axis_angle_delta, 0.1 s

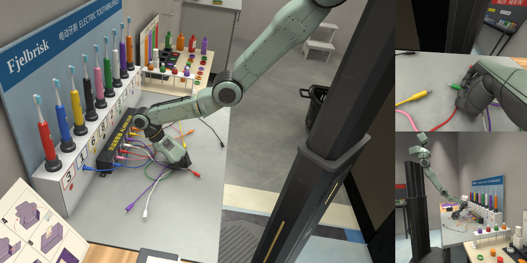R 341 214 -3, 5 -34 -94, -99 -14 0, 0, tips 23 45 127, 25 70 129, 8 53 77, -13 50 70. Base. Camera -314 815 844, 55 -58 -60, -66 -75 11

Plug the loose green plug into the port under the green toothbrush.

position: 0.1 0.0 -0.1; rotation: -0.05 -0.98 -0.19 0.3; thumb: 0.0 0.7 -0.3; index: 0.1 -0.9 -0.3; middle: 0.0 0.0 -0.1; ring: 0.0 0.1 -0.2
base: 0.0 0.0 0.0
